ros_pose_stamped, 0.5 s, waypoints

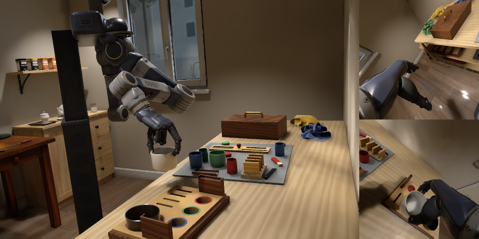R 142 -530 179, 0 1 -100, 70 -72 -1, 72, tips 15 1 125, 23 88 125, 6 88 125, -10 42 56, -22 42 51. L 306 334 264, 0 0 -100, -97 -25 0, 96, tips 15 12 123, 21 -106 124, 4 -106 125, -13 -107 122, -28 -104 102. Base. Camera -69 -1398 432, 29 94 -18, 95 -31 -9
right_pose: {position: {x: 0.1419, y: -0.5300, z: 0.1787}, orientation: {x: -0.927, y: -0.376, z: -0.004, w: 0.005}}
right_gripper: {position: 0.0717}
right_thumb: {thumb_x: 0.0152, thumb_y: 0.0012, thumb_z: 0.1247}
right_index: {index_x: 0.0233, index_y: 0.0878, index_z: 0.1253}
right_middle: {middle_x: 0.0059, middle_y: 0.0881, middle_z: 0.1250}
right_ring: {ring_x: -0.0104, ring_y: 0.0421, ring_z: 0.0561}
right_little: {little_x: -0.0219, little_y: 0.0420, little_z: 0.0509}
left_pose: {position: {x: 0.3059, y: 0.3336, z: 0.2642}, orientation: {x: 0.790, y: -0.613, z: -0.001, w: 0.001}}
left_gripper: {position: 0.0960}
left_thumb: {thumb_x: 0.0150, thumb_y: 0.0120, thumb_z: 0.1231}
left_index: {index_x: 0.0211, index_y: -0.1057, index_z: 0.1242}
left_middle: {middle_x: 0.0040, middle_y: -0.1062, middle_z: 0.1253}
left_ring: {ring_x: -0.0126, ring_y: -0.1069, ring_z: 0.1215}
left_little: {little_x: -0.0282, little_y: -0.1044, little_z: 0.1022}
base: {forward: 0.0000, left: 0.0000, turn_left: 0.000}

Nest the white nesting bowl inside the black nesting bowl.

right_pose: {position: {x: 0.0392, y: -0.6570, z: 0.1320}, orientation: {x: -0.942, y: -0.335, z: 0.002, w: 0.002}}
right_gripper: {position: 0.0568}
right_thumb: {thumb_x: 0.0160, thumb_y: 0.0222, thumb_z: 0.1247}
right_index: {index_x: 0.0226, index_y: 0.0763, index_z: 0.1252}
right_middle: {middle_x: 0.0056, middle_y: 0.0777, middle_z: 0.1238}
right_ring: {ring_x: -0.0106, ring_y: 0.0424, ring_z: 0.0560}
right_little: {little_x: -0.0214, little_y: 0.0416, little_z: 0.0512}
left_pose: {position: {x: 0.3059, y: 0.3331, z: 0.2646}, orientation: {x: 0.790, y: -0.613, z: -0.001, w: 0.001}}
base: {forward: -0.0001, left: 0.0000, turn_left: 0.000}
